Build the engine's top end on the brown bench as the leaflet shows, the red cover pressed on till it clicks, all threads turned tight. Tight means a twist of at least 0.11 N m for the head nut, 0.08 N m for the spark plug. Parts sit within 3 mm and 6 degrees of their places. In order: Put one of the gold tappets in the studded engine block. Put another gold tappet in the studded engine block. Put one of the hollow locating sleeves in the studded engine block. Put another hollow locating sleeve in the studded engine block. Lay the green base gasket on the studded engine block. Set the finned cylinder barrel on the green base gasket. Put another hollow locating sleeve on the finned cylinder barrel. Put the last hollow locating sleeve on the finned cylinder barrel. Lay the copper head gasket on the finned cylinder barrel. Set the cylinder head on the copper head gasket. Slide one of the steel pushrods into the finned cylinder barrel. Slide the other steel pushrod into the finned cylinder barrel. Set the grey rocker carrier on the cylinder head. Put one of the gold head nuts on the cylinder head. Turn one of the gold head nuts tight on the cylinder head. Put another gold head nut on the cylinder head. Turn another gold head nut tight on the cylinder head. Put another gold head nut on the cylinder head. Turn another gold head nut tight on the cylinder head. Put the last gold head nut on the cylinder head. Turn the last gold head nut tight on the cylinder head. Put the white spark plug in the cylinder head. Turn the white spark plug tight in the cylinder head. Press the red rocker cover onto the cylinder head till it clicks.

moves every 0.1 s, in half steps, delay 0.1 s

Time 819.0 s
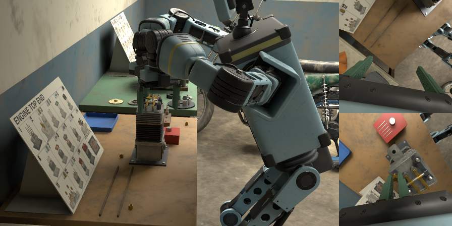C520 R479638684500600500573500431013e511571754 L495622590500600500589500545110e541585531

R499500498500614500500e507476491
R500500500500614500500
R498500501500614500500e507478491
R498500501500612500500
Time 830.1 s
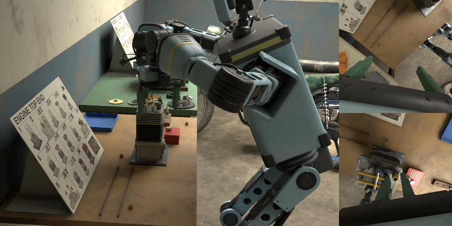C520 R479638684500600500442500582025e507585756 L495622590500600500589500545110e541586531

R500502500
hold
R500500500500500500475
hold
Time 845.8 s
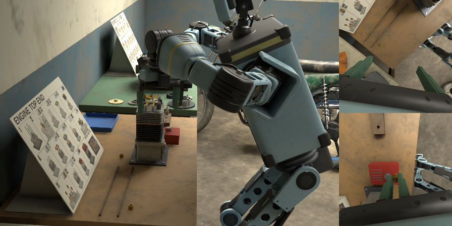C520 R513656722500600500595500531013e533587794 L495622590500600500589500545110e541586531

R470430415498414501500e439452429
R470432413500412500500
R468436409500412500500
R467446406498412501500
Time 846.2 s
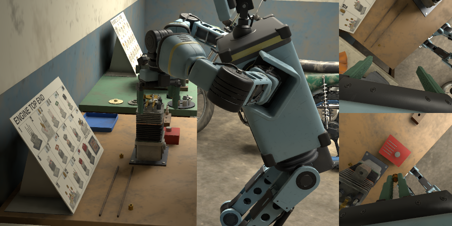C520 R506641703500600500556500583013e519578776 L495622590500600500589500545110e541585531

R463456401498412501500e451484409
R463466396500412500500e454488400
R463474396501414502500e460496398
R466486404499422503500e467508406
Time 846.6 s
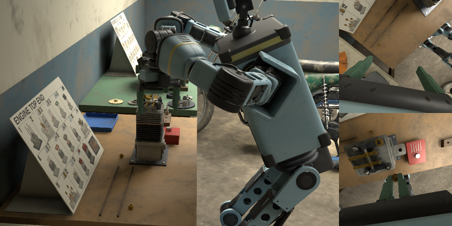C520 R498632680501600500492500600013e509576754 L495622590500600500589500545110e541586531

R475508433498446501500e479514437
R485526465498470501500
R493522488498486501500
R499508496
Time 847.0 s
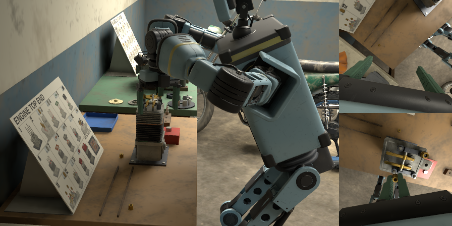C520 R494634667501600499457501590013e506579744 L495622590500600500589500545110e541586531

hold
hold
R498506501
R499510503
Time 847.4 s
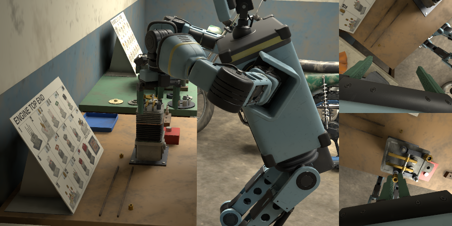C520 R494634667500600499456501590013e506579744 L495622590500600500589500545110e541586531

R501512502
R500512500
R500512500
R502512499503500501500
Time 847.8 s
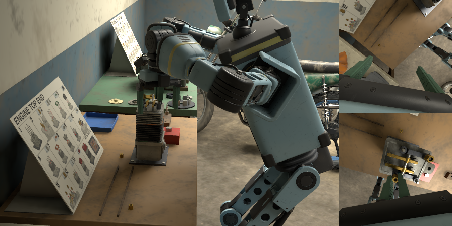C520 R494637667501600499457501590013e505581744 L495622590500600500589500545110e541586531

R500508500
hold
R498504501500500500500
hold
R498504501500508500500
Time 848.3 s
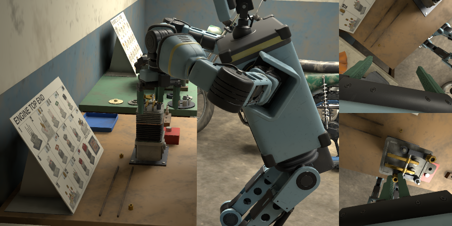C520 R494638667500600500457500590013e505581744 L495622590500600500589500545110e541586531

R498504501500548500500
R498504501500592500500e504484500
R498504501500612500500
R498504501500614500500e506478500
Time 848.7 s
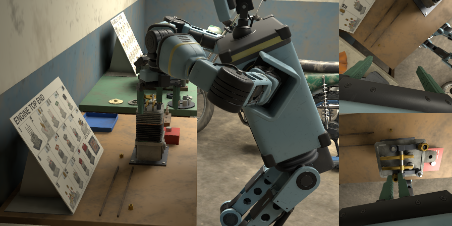C520 R494638667500600499513501599013e506579744 L495622590500600500589500545110e541586531

R499504503500614500500
R499504503500616500500
R499504503500616500500e507476497
R499504503502614499500
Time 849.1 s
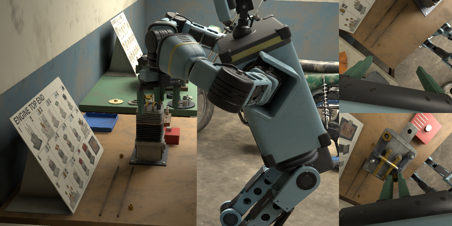C520 R494638667500600499584500554013e507574743 L495622590500600500589500545110e541586531

R499504503502614499500e509474495
R499504503500616500500
R501504502502616499500e511472494
R501504502502614499500
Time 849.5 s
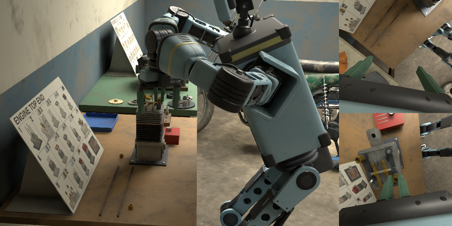C520 R494638667500600499596500471013e509568742 L495622590500600500589500545110e541586531

R501504502502614499500e512472491
R501504502500616500500
R501504502502616499500e514468486
R501504502502614499500
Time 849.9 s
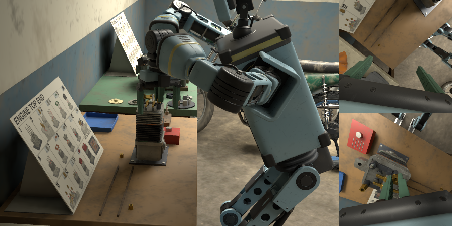C520 R494638667500600499539499408013e512561740 L495622590500600500589500545110e541586531

R501504502500614500500e517466483
R501504502500614500500
R501504502502614499500e519466478
R501504502502614499500
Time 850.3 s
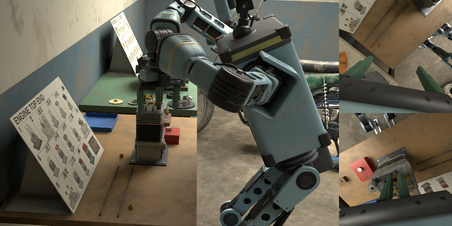C520 R494638667500600499454499411013e516554736 L495622590500600500589500545110e541585531

R501504502500614500500e524466474
R501504502500606500500
R501504502502566499500
R501504502502524499500
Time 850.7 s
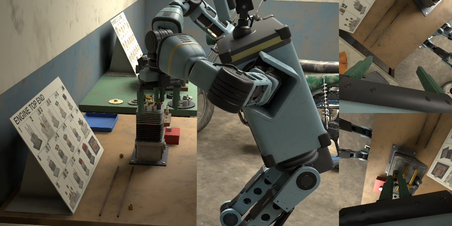C520 R494638667500600499407500462013e521548732 L495622590500600500589500545110e541586531

hold
hold
R499504503
R499504503500498500512
Re493508505
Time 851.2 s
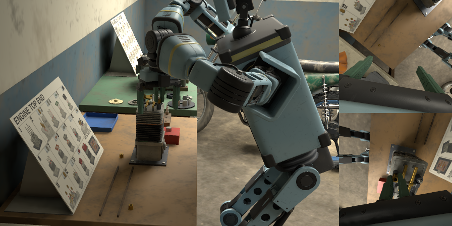C520 R494638667500600499407500464013e521548732 L495622590500600500589500545110e541586531

hold
hold
R499500498500492500500
R501500497500450500500e476534522
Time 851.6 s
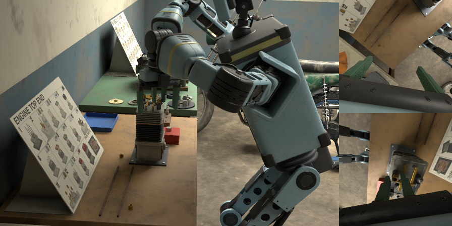C520 R494638667500600499408500462025e520549732 L495622590500600500589500545110e541586531

R500500500500408500500
R499500503500390500500
R500498500500386500500e481532518
R500500500500386500500
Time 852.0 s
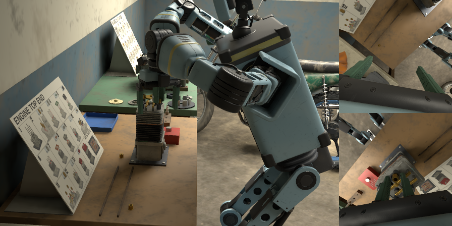C520 R494638667500600499461500408025e514559739 L495622590500600500589500545110e541586531

R500500500500386500500e485530512
R500502500500386500500
R500500500500386500500e487530511
R500500500500386500500
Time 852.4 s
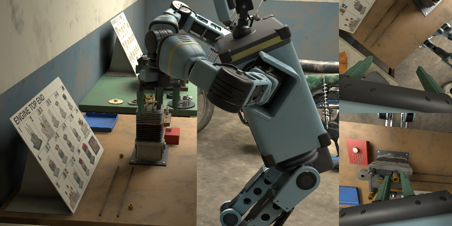C520 R494638667500600499546499411025e510566741 L495622590500600500589500545110e541586531

R500498500500386500500e489526506
R500500500500388500500
R500500500500388500500e491524505
R500500500500386500500
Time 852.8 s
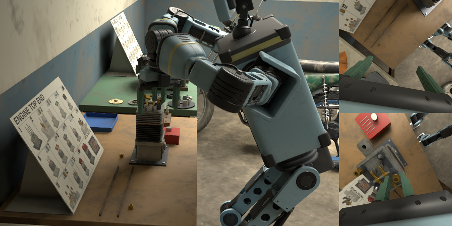C520 R494638668500600499597500477025e508572743 L495622590500600500589500545110e541586531

R501500497500386500500e493522503
R500500500500386500500
R500498500500386500500e494518502
R500500500500386500500
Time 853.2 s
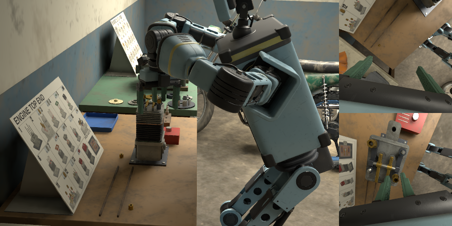C520 R494638667501600499580500560025e507577744 L495622590500600500589500545110e541586531

R500500500501386502500e495516498
R500502500500386500500
R500500500500386500500e496518500
R500500500500386500500
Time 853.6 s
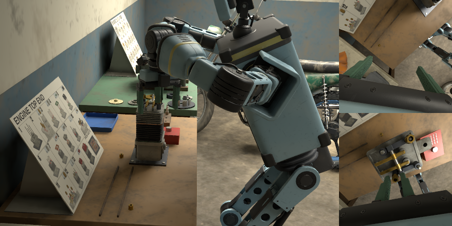C520 R494638667500600500505500600025e505581744 L495622590500600500589500545110e541586531

R500498500500386500500e497516503
R500500500500386500500
R500500500500394500500e497510499
R502502499500434500500
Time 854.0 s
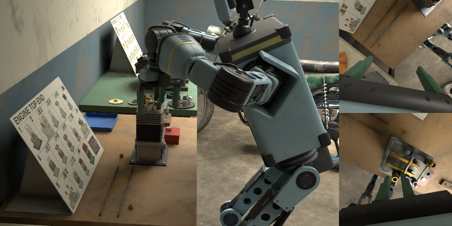C520 R494638667500600500428500570025e505584744 L495622590500600500589500545110e541586531

R500498500
hold
hold
R500502500
hold
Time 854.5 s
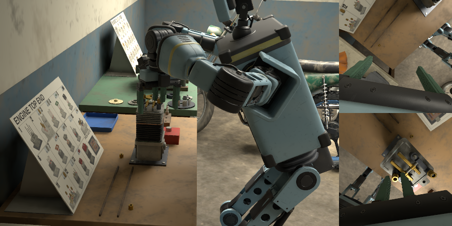C520 R494638667500600500422500563025e505585744 L495622590500600500589500545110e541586531

hold
R500502500
hold
hold
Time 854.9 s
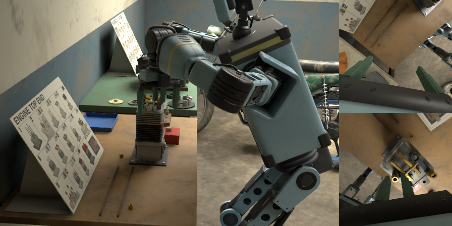C520 R494638667500600500422500563025e505585744 L495622590500600500589500545110e541586531

hold
R500500500500500500475
hold
hold
hold
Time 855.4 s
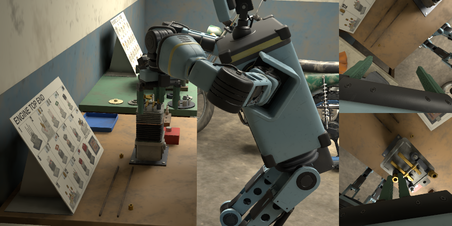C520 R494638667500600500422500563013e505585744 L495622590500600500589500545110e541586531

R501500502500526500500
R501500502500572500500
R501500502500602500500e504482499
R499500503500612500500
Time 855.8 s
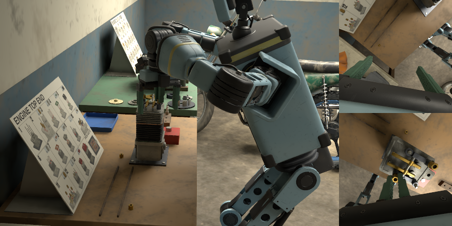C520 R494638667500600499459501591013e505583744 L495622590500600500589500545110e541586531

R499500503500614500500
R499500503500614500500e506480500
R499500503502614499500
R499500503502614499500
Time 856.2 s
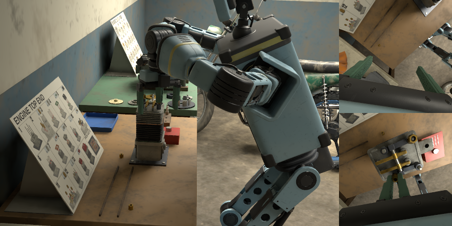C520 R494638667500600499543501590013e506579744 L495622590500600500589500545110e541586531

R499500503500614500500e506478500
R499500503502614499500
R499500503502614499500e507476495
R499500503502614499500
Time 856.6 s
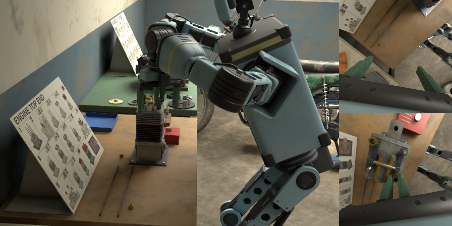C520 R494638667500600499597500526013e507575744 L495622590500600500589500545110e541586531

R500500504502614499500e509472497
R501500504502614499500
R501500504502614499500
R501500504502614499500e512470491
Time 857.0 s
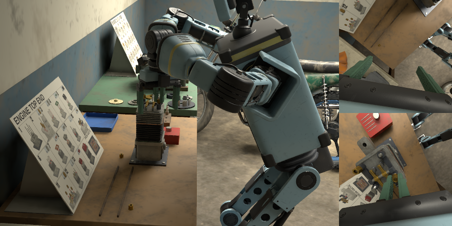C520 R494638667500600499582499443013e509570743 L495622590500600500589500545110e541586531

R501500504502614499500
R501500504502614499500e514468491
R501500504502614499500
R501500504502614499500e515468488
